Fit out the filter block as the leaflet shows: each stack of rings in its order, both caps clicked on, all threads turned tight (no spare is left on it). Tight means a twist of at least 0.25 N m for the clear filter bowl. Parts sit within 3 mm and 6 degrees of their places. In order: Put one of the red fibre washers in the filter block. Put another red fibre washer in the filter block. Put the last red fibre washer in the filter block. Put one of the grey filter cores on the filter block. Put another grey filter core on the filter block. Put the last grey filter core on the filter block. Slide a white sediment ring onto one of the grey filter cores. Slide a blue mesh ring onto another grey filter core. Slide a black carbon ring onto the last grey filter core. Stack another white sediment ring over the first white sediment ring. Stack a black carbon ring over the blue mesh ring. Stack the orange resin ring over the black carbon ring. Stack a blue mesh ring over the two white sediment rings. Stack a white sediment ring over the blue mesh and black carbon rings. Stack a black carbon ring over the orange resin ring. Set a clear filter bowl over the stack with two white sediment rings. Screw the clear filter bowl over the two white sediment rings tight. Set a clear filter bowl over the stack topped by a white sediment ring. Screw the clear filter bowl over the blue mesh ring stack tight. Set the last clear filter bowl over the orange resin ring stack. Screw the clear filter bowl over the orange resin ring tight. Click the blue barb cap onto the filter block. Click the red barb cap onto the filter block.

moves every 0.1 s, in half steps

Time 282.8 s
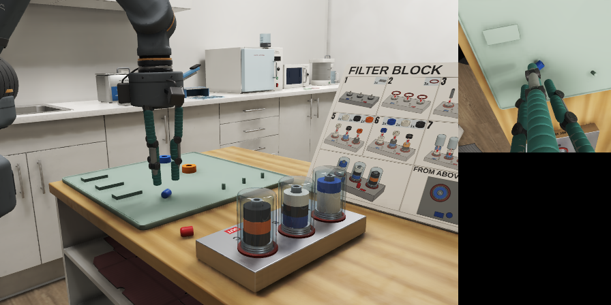C514 R469555435500600500526500597034e424443429

R495524506500502500500
R498522502
R500522500
R500524500
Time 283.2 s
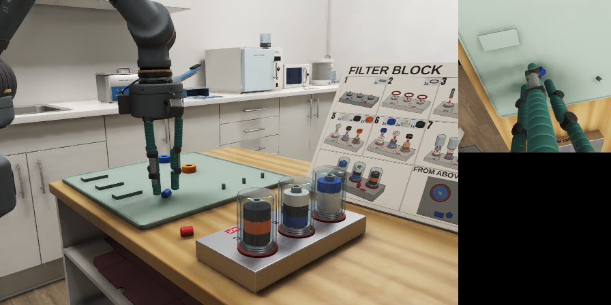C514 R468560436500600500527500596034e427444430

R500524500500498500500
R500522500500496500500
R500514500
hold
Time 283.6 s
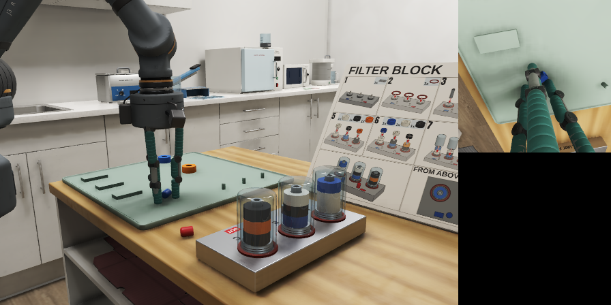C514 R468564436499600500525500597034e430446430

hold
R500498500500500498488
hold
R500500500500500500500
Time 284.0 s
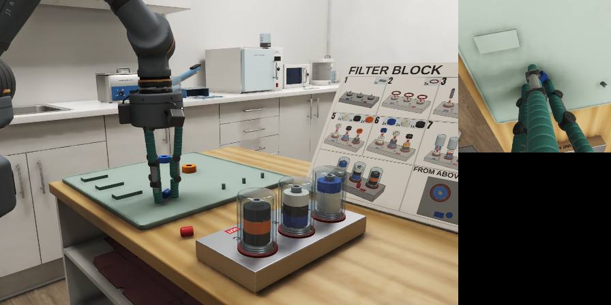C514 R468564436500600500525500597026e429446430

hold
hold
hold
R498500500500500500495
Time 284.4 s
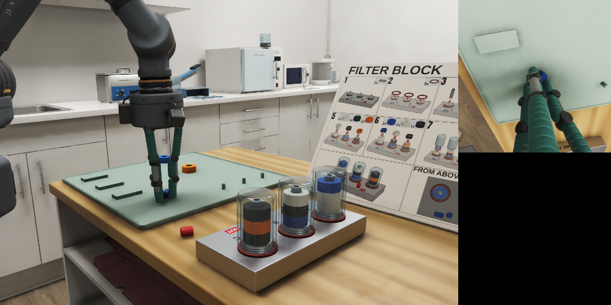C514 R468564436500600500525500597022e429446430

R500500500500502500500
R500500500500504500500
hold
hold
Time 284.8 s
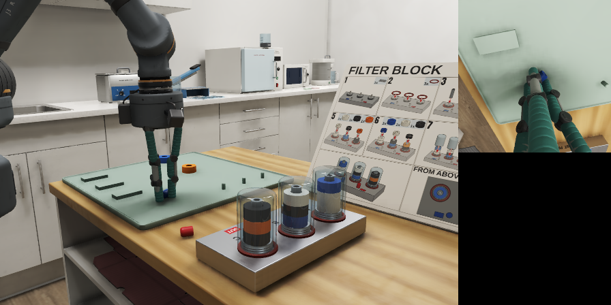C514 R468564436500600500527500596019e429446430

R500484502508520501500
R503470506516540501500
R507472511522554502500
R510480517529564508500
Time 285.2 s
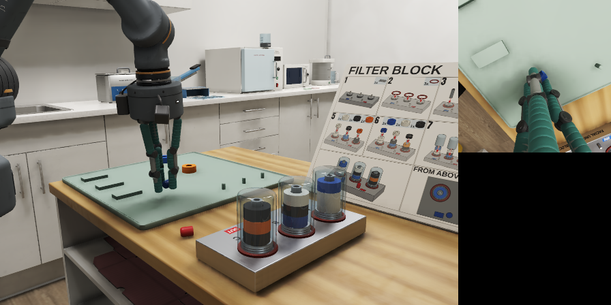C514 R469559438501599513556489582019e427444427

R512484523531568511500
R514488525529568514500
R512492527530566518500
R512494527530564520500
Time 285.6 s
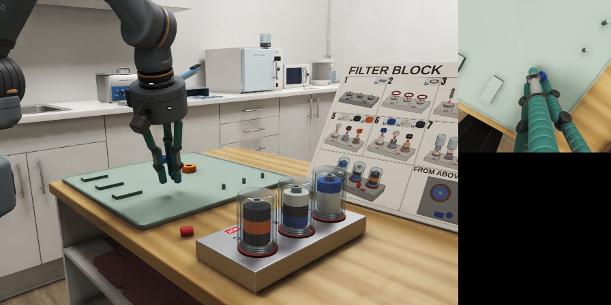C514 R472556444502594534590484540019e430444422

R514494527530564524500
R514494527532562527500
R514496527533560531500
R514496525531558533500
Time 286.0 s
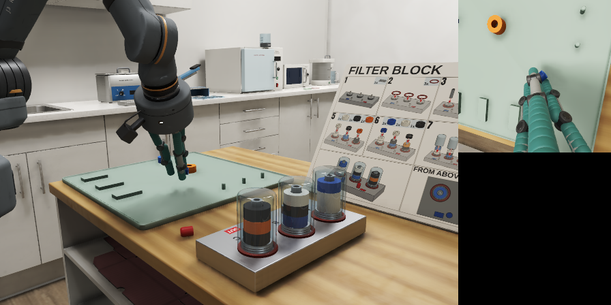C514 R475555450503584554600502492019e436446418

R512496525531556537500
R512496527531554539500
R514496527532552543500
R512496527532550545500
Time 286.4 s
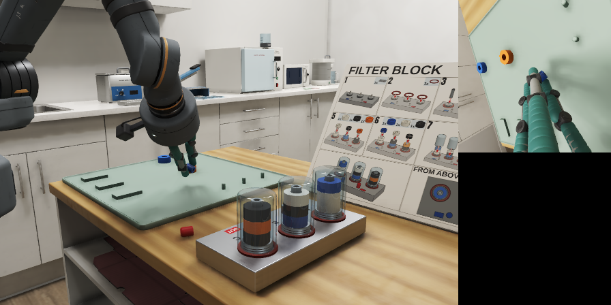C514 R478554456504571571582538458019e445451412

R512498525530546548500
R512500525531544552500e542538476
R514502527533540553500
R512504525533538555500
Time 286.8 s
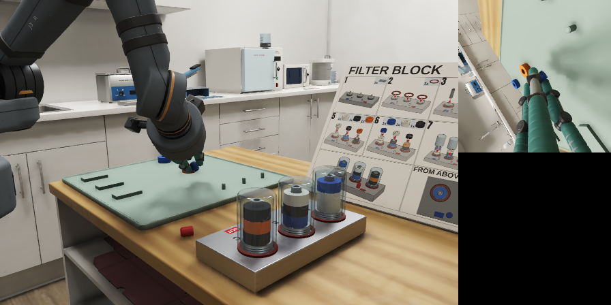C514 R481554462504554584544575450019e455459407

R512508521531536558500
R510514517531532556500
R505524512524522544500
R500528504517514529500
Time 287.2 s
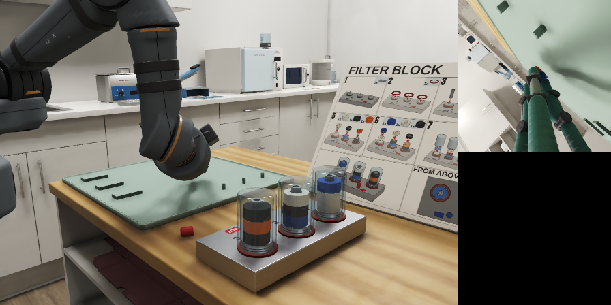C514 R483558465505538592502592462019e467471401

R500518500507508513500
R500506500502502504500
hold
hold
hold
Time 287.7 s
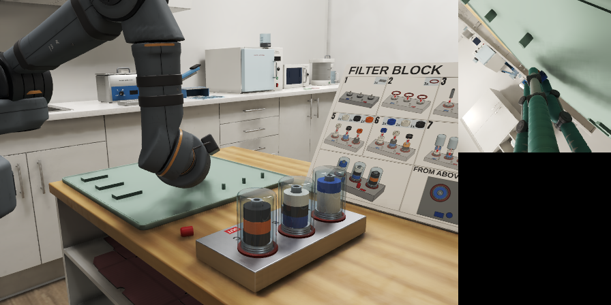C514 R483560465505536593498593464019e469475400

R498504500
R500508500
R500510500
R500506500
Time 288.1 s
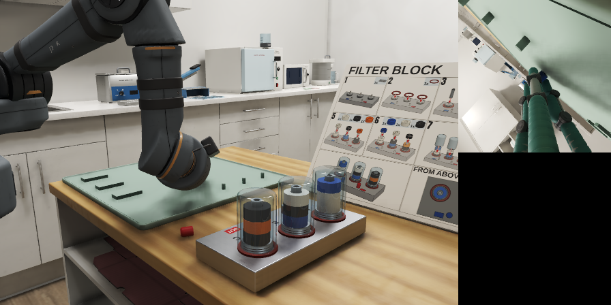C514 R483561465505536593498593464019e470477399

R500504500
R500500500
hold
hold
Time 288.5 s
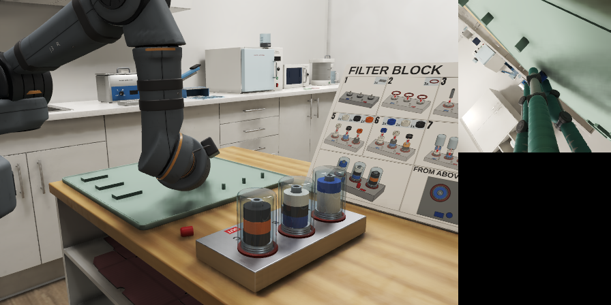C514 R483561465505536593498593464019e470477399

hold
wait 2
R500500500500500500511
hold
hold
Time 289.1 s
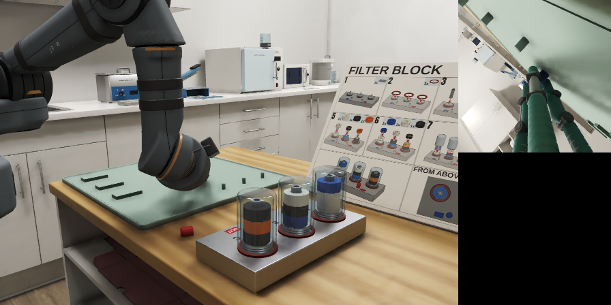C514 R483561465505536593498593464028e470477399

hold
hold
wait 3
R499480492496500500500
R499462484490500501500
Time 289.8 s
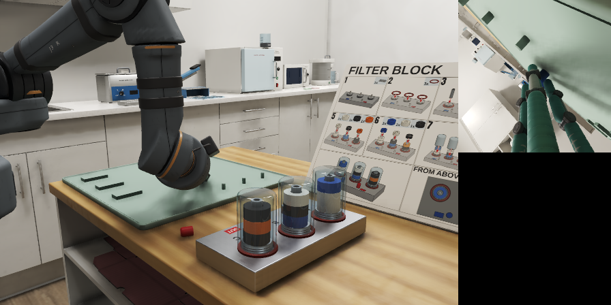C514 R483559465505537593498593463030e469474400

R499468488476500502500
R500484498462500503500
R501492506456498502500
R501494506454498502500
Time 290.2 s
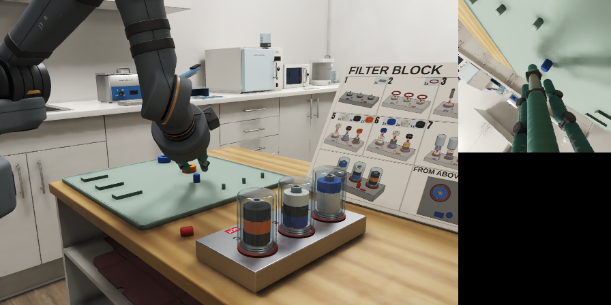C514 R483555463504559581497581441030e457457409

R500494504454500502500
R498492504454502502500
R498492504454502502500
R500492504454500504500
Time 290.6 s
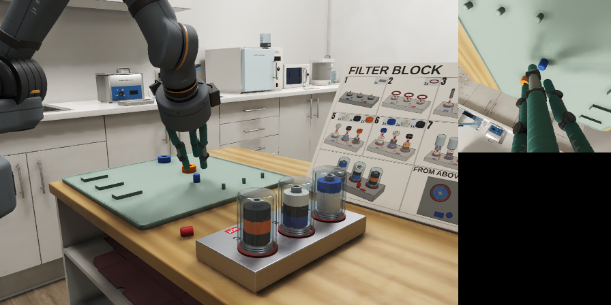C514 R482554464503583555496556417030e444446423

R502492504454500504500
R503492506454502502500
R501494506454502502500
R499496506456502502500
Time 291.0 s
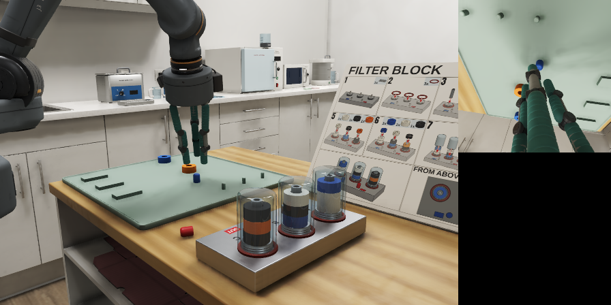C514 R483552464501597524496524403030e438444433

R500506502460502501500
R500516500466502503500
R498514498480502502500
hold
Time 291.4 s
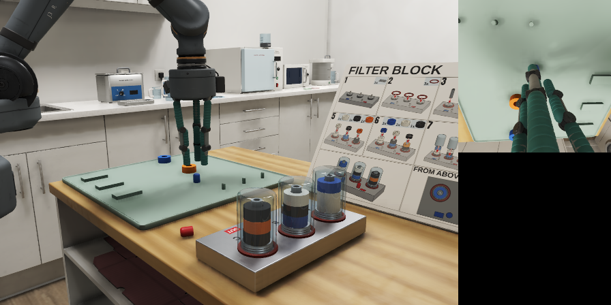C514 R483554465500600500494500400030e439447442

hold
hold
R500520498
R499538494
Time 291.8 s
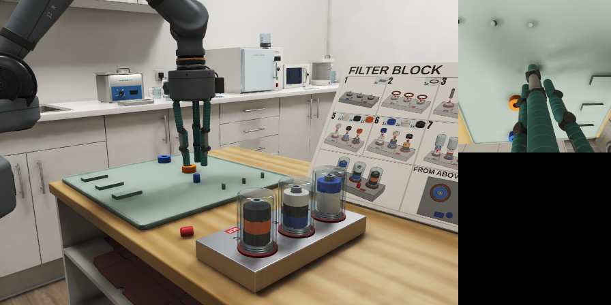C514 R483555465500600500494500400030e440448442

R498538496
R500528498
R500522500500498500500
R500520500500496500500
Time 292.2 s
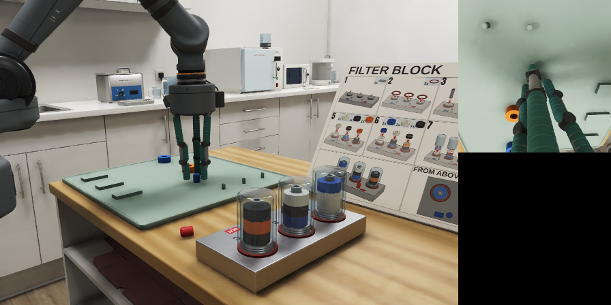C514 R482562464500600500495500400030e443450444

R500512500
R500504500
hold
R500500500500500500487
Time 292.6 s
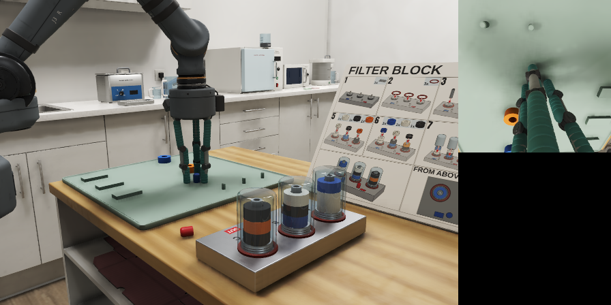C514 R482564464500600500496500400030e443451444

R500500500
hold
hold
R500500500500500500492
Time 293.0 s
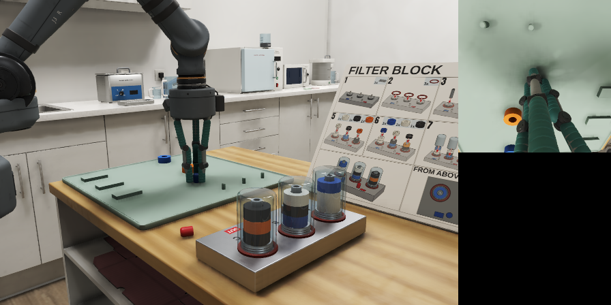C514 R482564464500600500496500400017e443451444

R500500500500502500500
R500500500500504500500
hold
hold
